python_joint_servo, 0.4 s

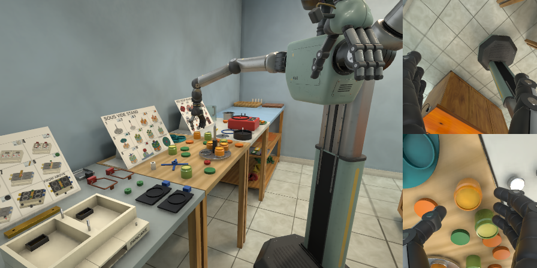R joints 94 66 -125 57 -63 18 -125, 485 -657 90, 1 1 -100, -87 -49 -1, 67, tips 0 -43 145, 23 41 146, 0 41 147, -23 41 147. L joints 8 137 6 119 -75 47 -145, 366 422 462, 0 0 -100, 0 -100 0, 126, tips 0 76 145, 23 -74 147, 0 -74 147, -23 -74 147. Torso joints 859. Base. Camera 793 860 466, -21 -94 -27, -97 22 -2
right.servo_j([1.635, 1.148, -2.178, 0.988, -1.099, 0.320, -2.175])
right.gripper.move(0.067)
right.move_thumb(0.000, -0.043, 0.145)
right.move_index(0.023, 0.041, 0.146)
right.move_middle(0.000, 0.041, 0.147)
right.move_ring(-0.023, 0.041, 0.147)
left.servo_j([0.138, 2.392, 0.105, 2.078, -1.316, 0.826, -2.536])
left.gripper.move(0.126)
left.move_thumb(0.000, 0.076, 0.145)
left.move_index(0.023, -0.074, 0.147)
left.move_middle(0.000, -0.074, 0.147)
left.move_ring(-0.023, -0.074, 0.147)
torso.move(0.859)
base.move(0.000, 0.000, 0.000)

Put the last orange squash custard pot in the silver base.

right.servo_j([1.564, 1.122, -2.170, 0.959, -1.041, 0.336, -2.153])
right.move_thumb(0.000, -0.044, 0.145)
right.move_index(0.023, 0.042, 0.146)
left.servo_j([0.137, 2.392, 0.105, 2.077, -1.315, 0.826, -2.536])
